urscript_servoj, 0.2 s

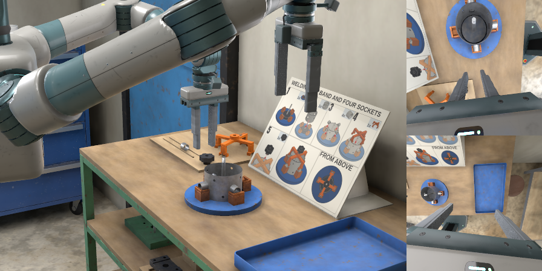R joints 127 41 -112 81 -64 98 -143, 642 -319 362, 0 0 -100, 0 -100 0, 128. L joints 105 29 -110 102 -79 75 -12, 601 129 117, 0 0 -100, -99 -17 0, 37. Torso joints 712. Camera -34 -1571 751, 33 89 -32, 94 -35 0
servoj([2.2132, 0.7078, -1.9479, 1.4157, -1.1116, 1.7053, -2.4941]) # right
rq_move(0) # right
servoj([1.8373, 0.5124, -1.9220, 1.7781, -1.3842, 1.3150, -0.2037]) # left
rq_move(180) # left
set_torso([0.712])

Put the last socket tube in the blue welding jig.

servoj([2.2130, 0.7086, -1.9482, 1.4173, -1.1123, 1.7047, -2.4935]) # right
servoj([1.8367, 0.6353, -1.9538, 1.7841, -1.4051, 1.3164, -0.3175]) # left
